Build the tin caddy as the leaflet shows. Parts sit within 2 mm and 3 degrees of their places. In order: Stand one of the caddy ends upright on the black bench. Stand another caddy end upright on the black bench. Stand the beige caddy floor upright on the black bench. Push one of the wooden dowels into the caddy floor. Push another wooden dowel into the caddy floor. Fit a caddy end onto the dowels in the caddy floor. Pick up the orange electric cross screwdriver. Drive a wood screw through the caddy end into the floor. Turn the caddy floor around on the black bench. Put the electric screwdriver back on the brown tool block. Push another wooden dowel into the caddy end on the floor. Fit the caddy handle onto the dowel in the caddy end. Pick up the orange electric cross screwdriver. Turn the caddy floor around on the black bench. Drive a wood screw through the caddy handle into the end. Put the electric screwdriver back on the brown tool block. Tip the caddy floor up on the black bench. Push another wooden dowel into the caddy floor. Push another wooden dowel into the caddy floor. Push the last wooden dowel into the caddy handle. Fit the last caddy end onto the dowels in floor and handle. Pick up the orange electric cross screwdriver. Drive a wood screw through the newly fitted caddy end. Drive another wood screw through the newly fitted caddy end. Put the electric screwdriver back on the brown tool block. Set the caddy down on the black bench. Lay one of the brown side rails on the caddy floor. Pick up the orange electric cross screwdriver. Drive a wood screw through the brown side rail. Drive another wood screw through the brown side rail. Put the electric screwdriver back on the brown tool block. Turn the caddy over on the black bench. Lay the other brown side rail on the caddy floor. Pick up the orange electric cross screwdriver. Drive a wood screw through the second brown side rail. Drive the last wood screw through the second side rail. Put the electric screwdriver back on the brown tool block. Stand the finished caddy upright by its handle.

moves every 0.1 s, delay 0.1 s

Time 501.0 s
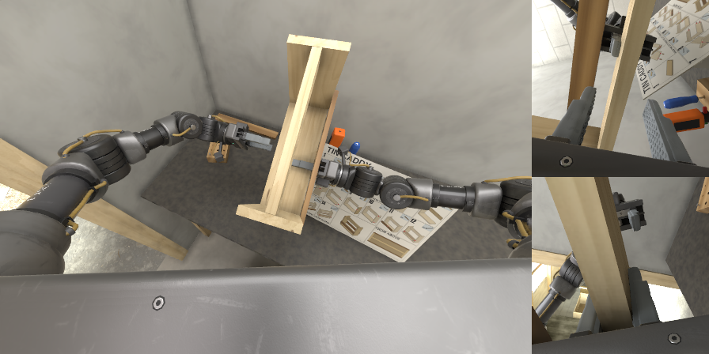C558 R518620338406501533515590540018e633590287 L503616351594500467514590540050e403589318

hold
L500499499
L502499498
L510499496
L521499492500499499500
L532499489e513507501
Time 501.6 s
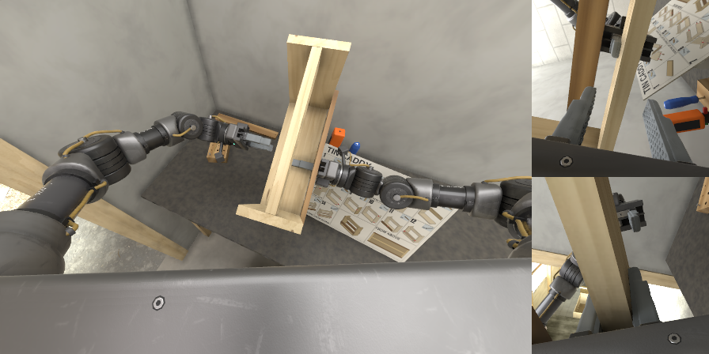C558 R518620338406501533515590540018e633590287 L506616351594500467514590540050e405590318

L538499487e518507502
L538499486
L535499487
L525499490
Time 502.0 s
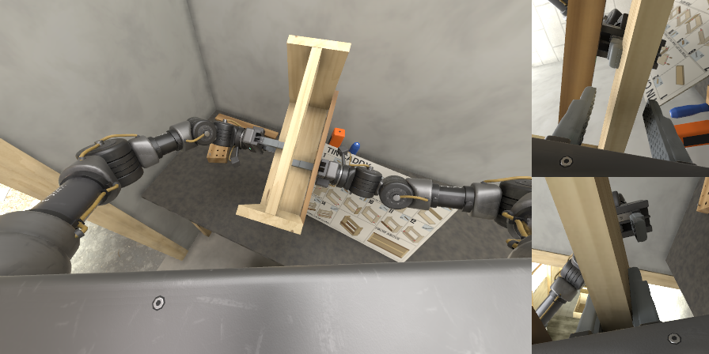C558 R518620338406501533515590540018e633590287 L520616346595499467515590540050e412593318

L516499494
L506500497
hold
hold
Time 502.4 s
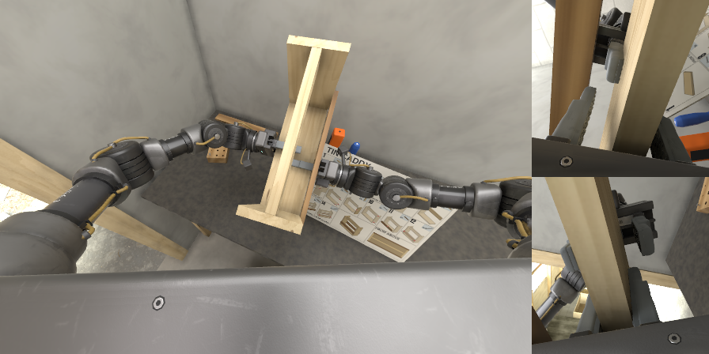C558 R518620338406501533515590540018e633590287 L526616344595499468515590540050e415594318

L500500499500500500460
L500500499500500500460
L500499499500500500460
L500499499500500500460
L500499499500500500466
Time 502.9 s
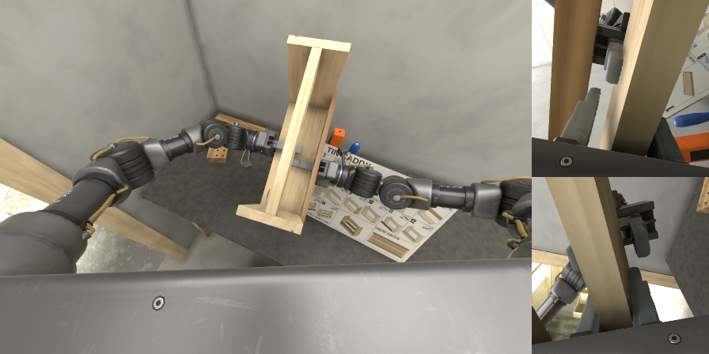C558 R518620338406501533515590540018e633590287 L526616344595499468515590540027e415594318

hold
hold
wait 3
R500499500500500501523
hold
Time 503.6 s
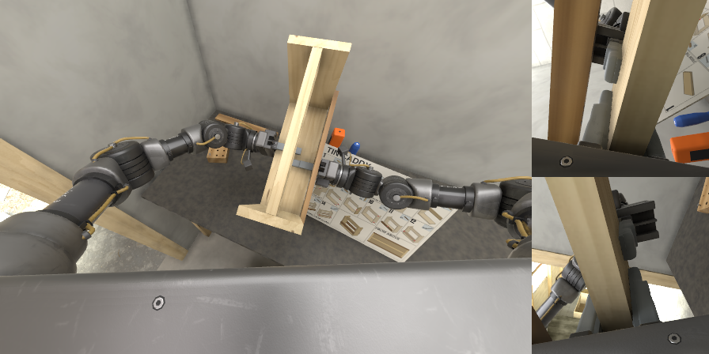C558 R518620338406501533515590540018e633590287 L526616344595499468514590540018e415594318

R500501499
hold
hold
hold
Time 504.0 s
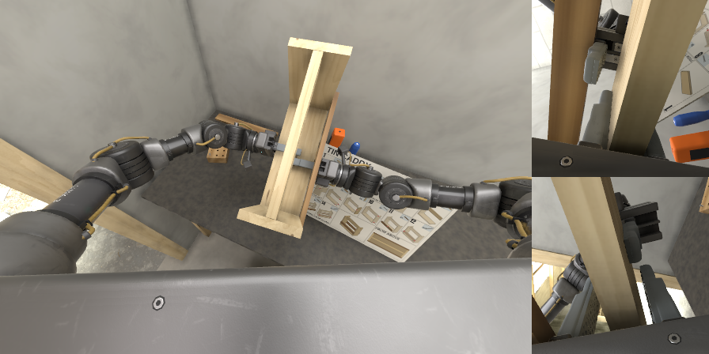C558 R518620338406500533514590540041e633590287 L526617344595500468514590542018e415594318

hold
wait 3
R499499498
hold
hold
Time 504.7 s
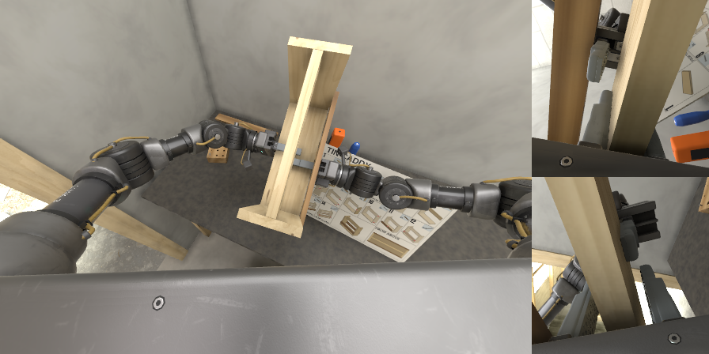C558 R518620338406500533514590540041e633590287 L526616344595500468514590542018e415594318

hold
R511499495
R525499491
R544499485e527479475
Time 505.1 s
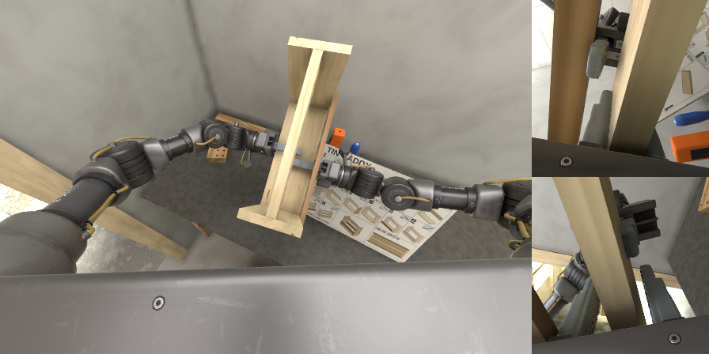C558 R522620336406500533514591540041e636588284 L526616344595500468515590542018e415594318

R556496483500502500500e532472467
R560485491500507500500
R557474501500512500500 L499497499498500501500
R556468510500516500500 L494496501499499505500
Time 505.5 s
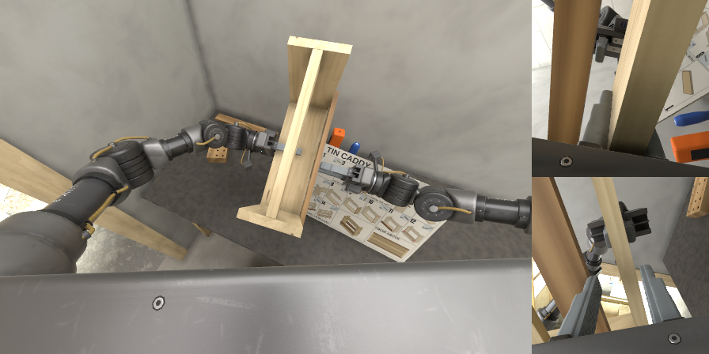C558 R544615333409500541518591539041e647576270 L526616344595500468514590542018e414594319

R557467515500519500500 L488495505499498510500
R559471518500520500500 L480496509500497516500
R563476518500520501500 L472501513501497521500
R565484518501520501500 L466507515502496523500
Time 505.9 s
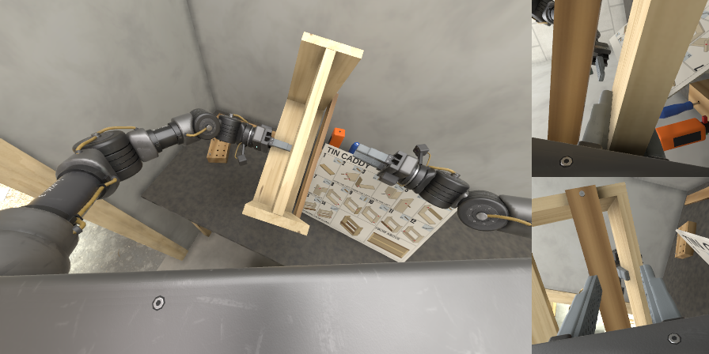C558 R568603339423501564527591532041e654564256 L519617347593523472492588546018e408584322

R568489519501520500500 L463515517502496524500
R568496519500517500500 L463521517501495523500
R567501518500513500500 L463523517500495522500e496471508
R566507516 L462524517501495522500
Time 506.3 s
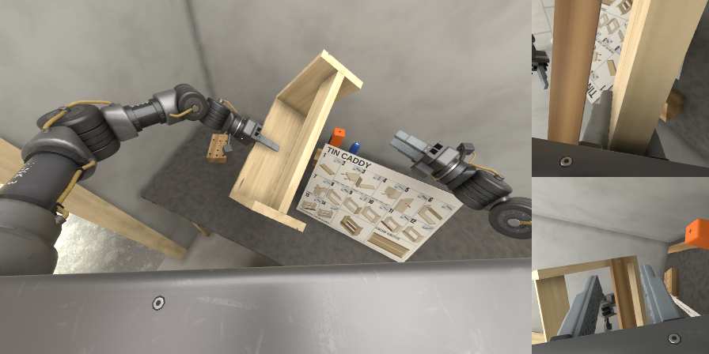C558 R596601346440500580534591525041e656557248 L505626355580557481458576549018e403570325

R564511515500503500500 L462523517501496523500
R563515515 L463524515501496523500
R560518514 L464524515501495522500
R550517512 L464526515502495522500
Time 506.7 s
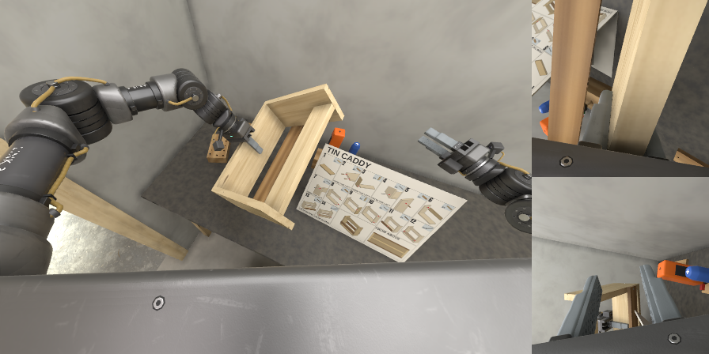C558 R621606352441501581534591524041e656560250 L490637362555583489431553550018e407561328

R535514508 L465527514502496522500
R517508504 L468528512501496522500
L470531510501495522500
L476533507502495522500e538504505
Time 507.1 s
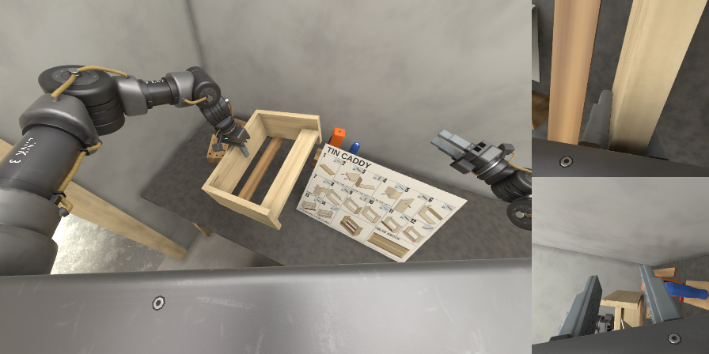C558 R631610354441501581534591524041e654565253 L476650368523597498414521547018e419558330

L481536505502496521500
L488535502501497517500
L493533500500498511500
L498526499499499505500
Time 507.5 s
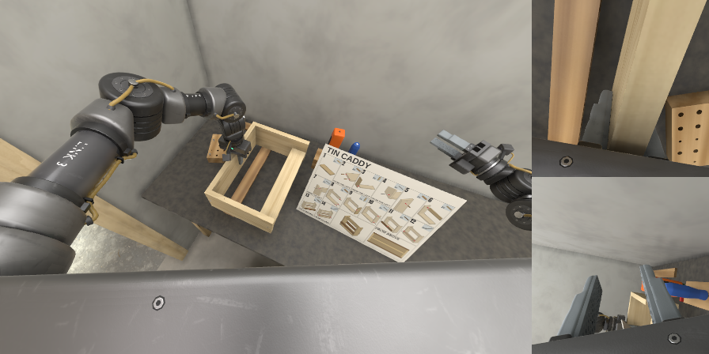C558 R631611354442501581534591524041e654565253 L470666370493600504410492542018e437566330

L499517498
L500506497
hold
L501496498
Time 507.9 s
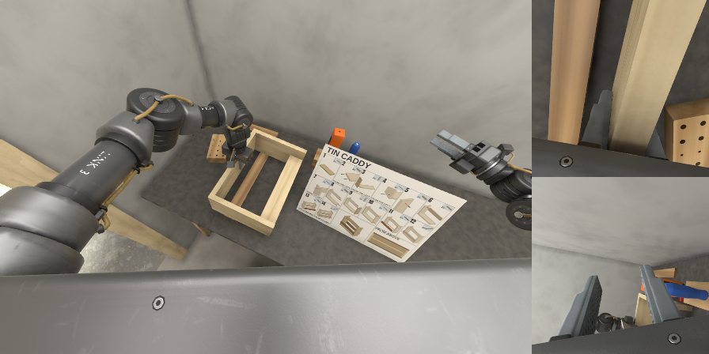C558 R631610354442501581535591524041e655565253 L470671370491599504410490542018e441570329

L502496498498500496500
L502496498497500496500
L501496498497500495500
hold
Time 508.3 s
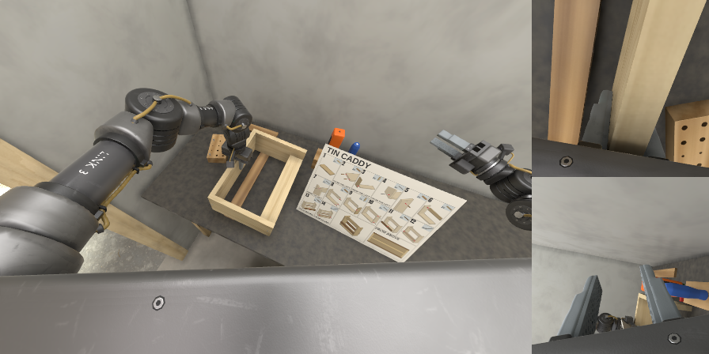C558 R631610354442501581535591524041e654565253 L470671370492600503410491543018e440570329

hold
hold
hold
hold
R501499499 L502496498
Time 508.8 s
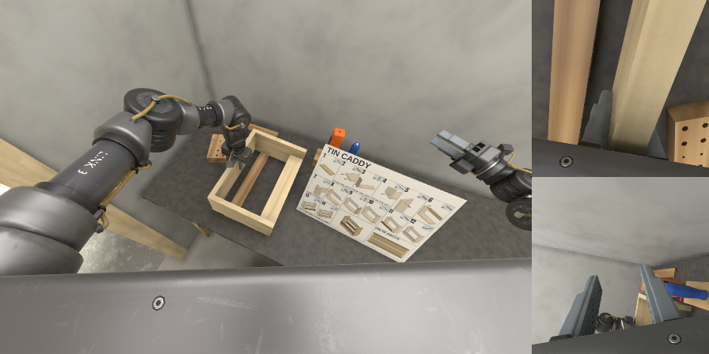C558 R631610354442501581535591524041e654565253 L470672370493600504410492542018e440570329

R501499499
hold
hold
L501498498497500496500
L501501498
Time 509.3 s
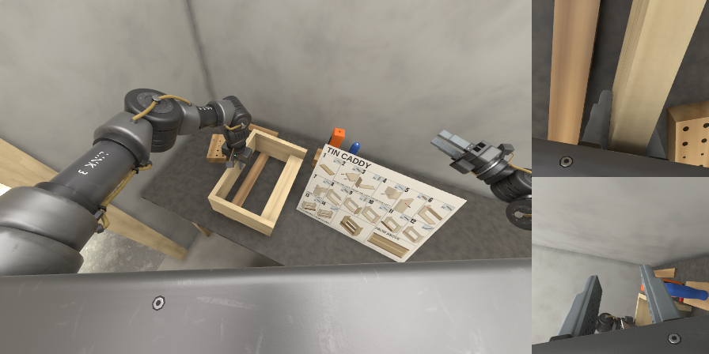C558 R631610354442501581535591524041e654565253 L470672370493600504410492542018e440570329

L501503498
L501504499
L501502498
L501500498
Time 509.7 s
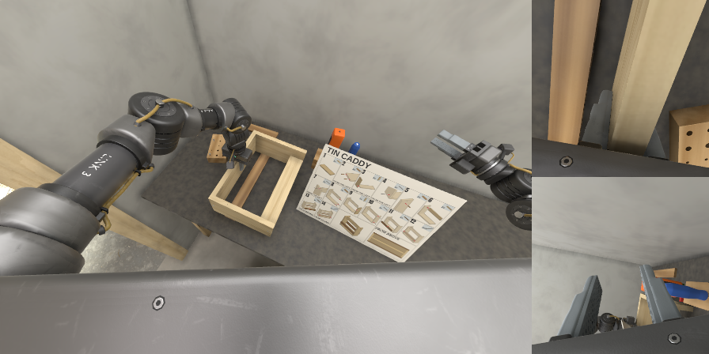C558 R631610354442501581535591524041e655565253 L470675370493600503410493543018e442573328

hold
L500497498
hold
hold
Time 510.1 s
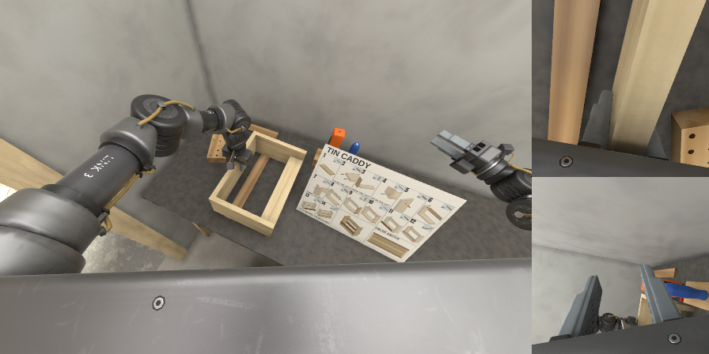C558 R631610354442501581535591524041e654565254 L470675370494600503410493542018e441573328

hold
hold
L500500499500500501524
hold
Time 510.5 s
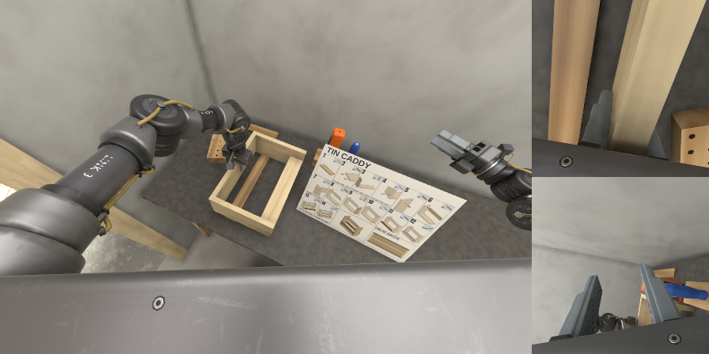C558 R631610354442501581535591524041e655565254 L470675370493600503410493542019e442573328

L500500499500500500500
hold
hold
hold
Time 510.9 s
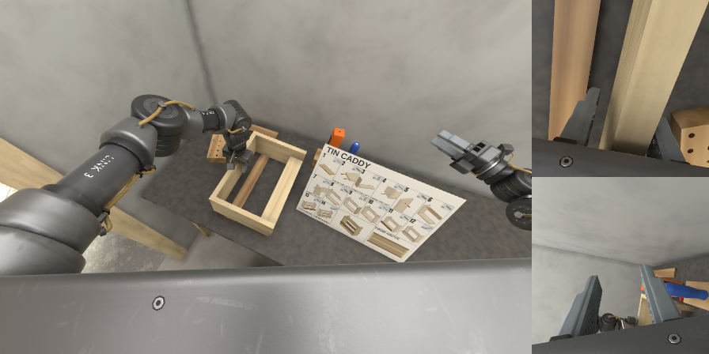C558 R631610354442501581535591524041e654565254 L470675370493600503410492542042e442573329

hold
L500500499
hold
R500500500
hold
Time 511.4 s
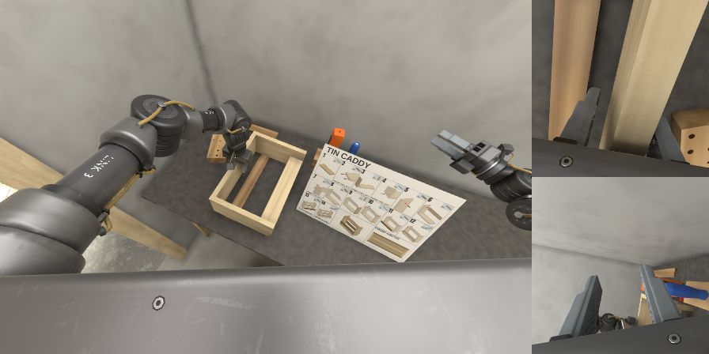C558 R631610354442501581535591524041e654565254 L470675370493600503410493542042e441573329

hold
L499500501
hold
L499500501
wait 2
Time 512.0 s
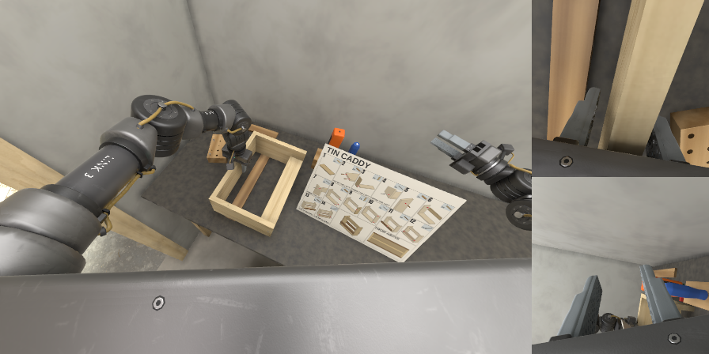C558 R631610354442501581535591524041e654565254 L470675371493600503410493542042e442573329

hold
L501489499
L502476499
L502459499e486467508
Re500499503 L503448498500502500500
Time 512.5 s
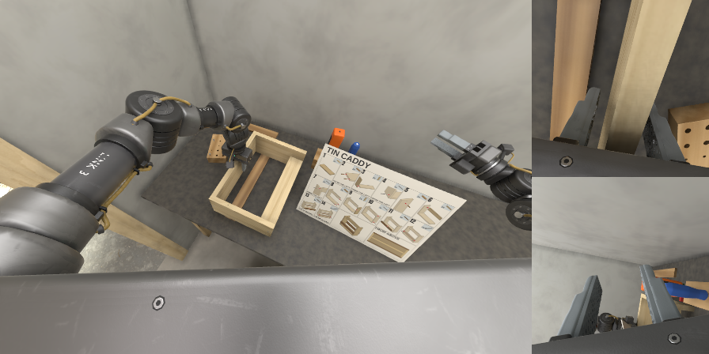C558 R631610354442500581535591524041e654565254 L470669370493600504410492542042e438567330

L502443496502510501500
L502445494503519502500
L499451491505527503500
L497455487506533504500
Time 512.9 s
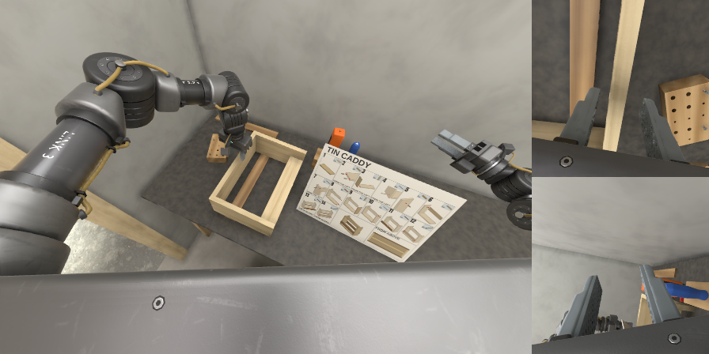C558 R631610354442500581534591524041e654564255 L471647369493599508419489557042e430549332

L496459481506535504500e476458496
L495460478507536504500
L493462475507536504500
L493463474507536504500
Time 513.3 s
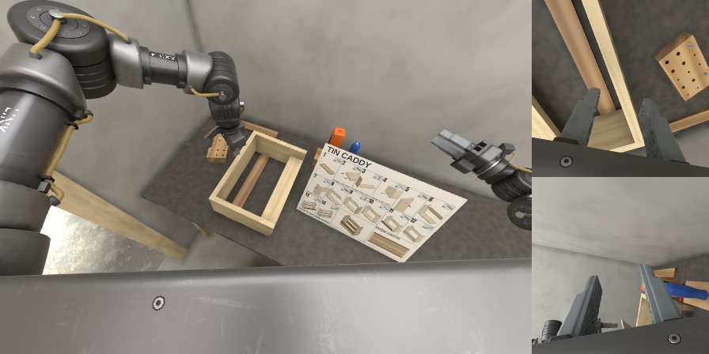C558 R631610354442500581534591524041e654564254 L469630362495597522455478587042e420532330

L493468473506536505500
L493475473506534504500e478473489
L495485478505528503500e482484492
L496492485503520502500e487491494
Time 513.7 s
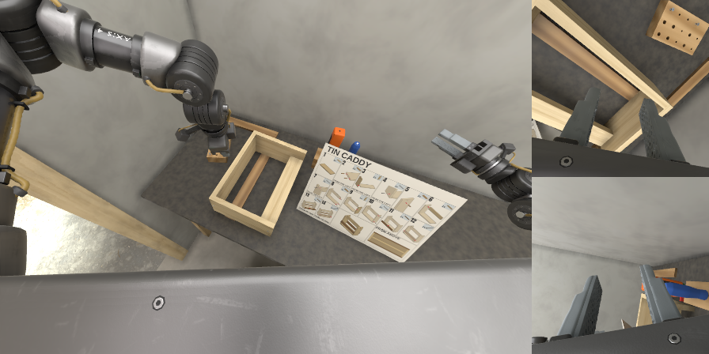C558 R631610354442500581535591524041e655564255 L467618351503595532502468595042e411522327

L498498492501511501500e493497497
Le498499499
L500500500500500500500
hold
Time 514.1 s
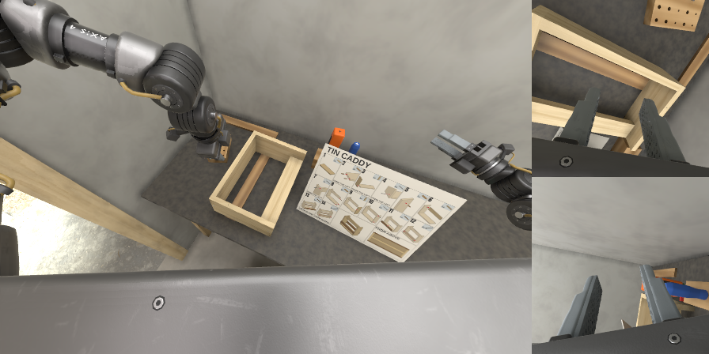C558 R631610354442501581535591524041e654565255 L466617348506594533515466593042e409522326

hold
B500500498
L500500500 B501500492
B502500482
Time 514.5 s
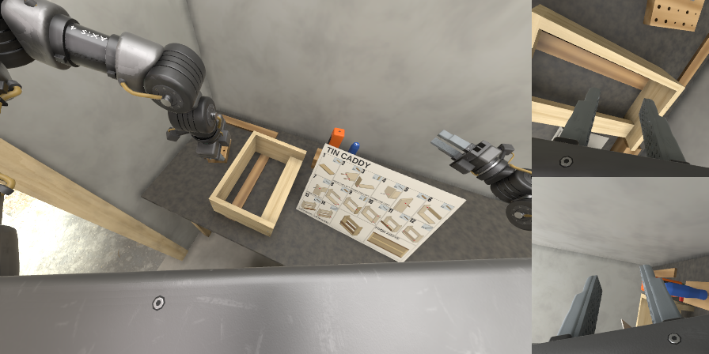C558 R631610354442501581535591524041e655565255 L466617348506594533515466593042e409522326

B503500471
R502500499 L502500500 B504500462
B504500454
R502500499 B505500446
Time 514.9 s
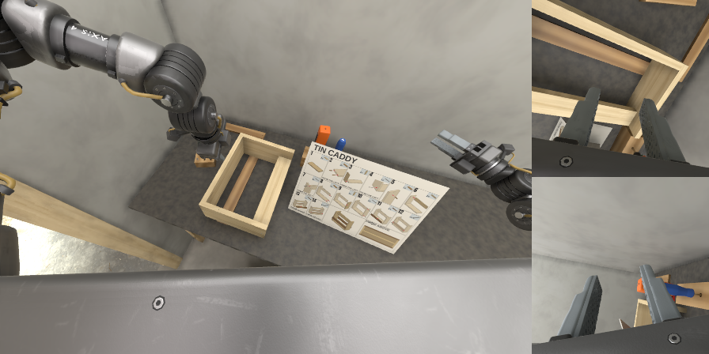C558 R631610354442501581535591524041e654564254 L466617348506594533515466593042e409522326

R501500499 L501500500 B506500439
B507500433
B507500430
R501500499 B508499424
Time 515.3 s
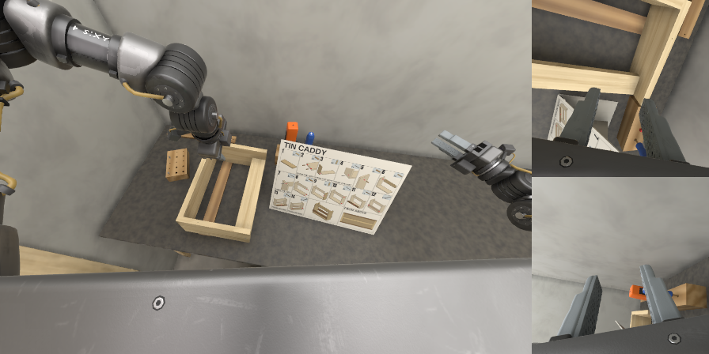C558 R632610354442501581535591524041e655565254 L466618348506594533515466593042e410522326

B508499422
B508499420
B507499421
B508499420
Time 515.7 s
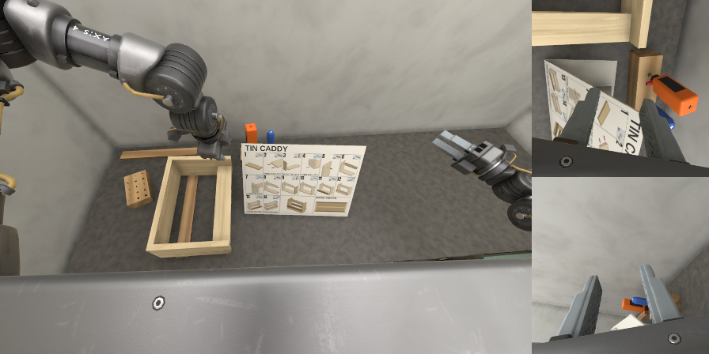C558 R632610353442501581535591524041e654565254 L466618348506594533515466593042e410522326

B508499424
B507499426
B507499430
B507499435
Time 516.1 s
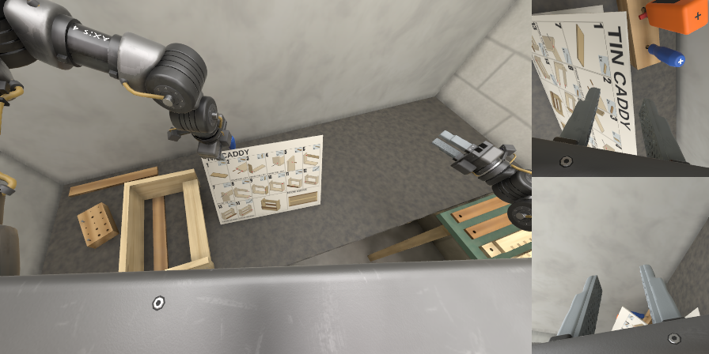C558 R632610353442501581535591524041e654564254 L466618348506594533515466593042e410522326

R499499500 B506499441
B504499449
B504500458
R498500500 B503500466
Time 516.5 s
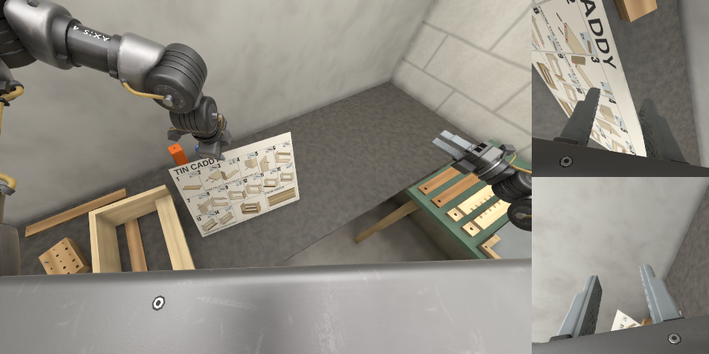C558 R632610354442500581534591524041e654564255 L466617348505594533515466593042e409522326

R498500501 L498500500 B503500474
L498500500 B502500483
R498499501 L498500500 B501500493
R498499501
